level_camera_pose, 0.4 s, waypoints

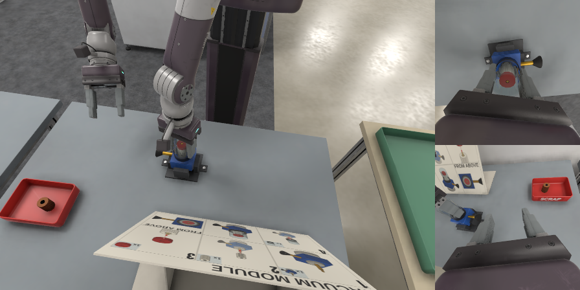R -273 465 422, 11 57 -81, -99 0 -13, 61. L -68 524 355, 0 100 0, -90 0 44, 48. Base. Camera 1449, 5 82 58, 100 -6 0
R432616355511557419401500487061 L483631339500600500410500544048 B500500500

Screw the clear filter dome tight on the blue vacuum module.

L483631339500600500410500543063
